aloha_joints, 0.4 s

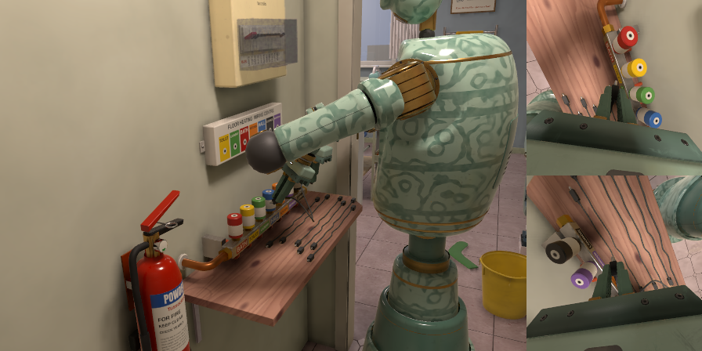R joints 52 28 -69 115 95 -132 51, 388 -105 154, 16 -6 -99, -94 31 -17, 12. L joints 69 32 -94 127 88 -135 22, 387 147 175, 45 25 -86, 80 -54 26, 12. Torso joints 428. Base. Camera -127 1197 615, 45 -84 -31, -89 -46 -4
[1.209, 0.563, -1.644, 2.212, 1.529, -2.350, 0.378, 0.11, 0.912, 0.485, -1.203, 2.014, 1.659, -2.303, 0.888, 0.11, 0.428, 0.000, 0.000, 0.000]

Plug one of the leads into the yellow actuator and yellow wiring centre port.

[1.156, 0.935, -1.422, 2.445, 1.134, -1.799, -0.394, 0.00, 0.817, 0.280, -1.075, 1.988, 1.278, -2.010, 0.888, 0.00, 0.428, 0.000, 0.000, 0.000]
